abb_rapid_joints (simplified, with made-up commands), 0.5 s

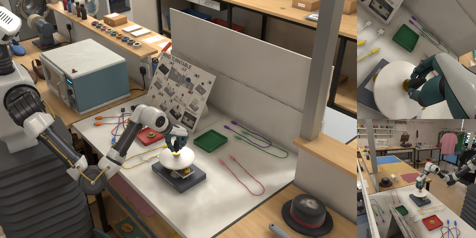R joints 21 32 112 36 -93 4, 501 -340 1007, -1 0 -100, 99 17 -1, 18, tips 15 31 124, 24 64 125, 6 64 125, -10 42 56, -22 42 51. Torso joints 391. Camera -84 -1423 1955, 41 73 -55, 86 -51 -5
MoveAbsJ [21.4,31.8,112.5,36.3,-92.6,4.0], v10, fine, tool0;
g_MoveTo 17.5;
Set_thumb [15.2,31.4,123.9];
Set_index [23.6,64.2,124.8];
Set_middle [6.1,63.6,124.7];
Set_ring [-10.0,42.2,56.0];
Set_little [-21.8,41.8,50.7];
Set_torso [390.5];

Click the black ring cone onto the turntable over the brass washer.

MoveAbsJ [20.2,31.2,111.8,35.5,-90.9,3.3], v20, fine, tool0;
g_MoveTo 2.3;
Set_thumb [17.2,50.0,117.4];
Set_index [21.8,54.7,122.0];
Set_middle [5.7,55.0,121.4];
Set_ring [-10.2,42.4,55.7];
Set_little [-21.4,41.8,50.6];
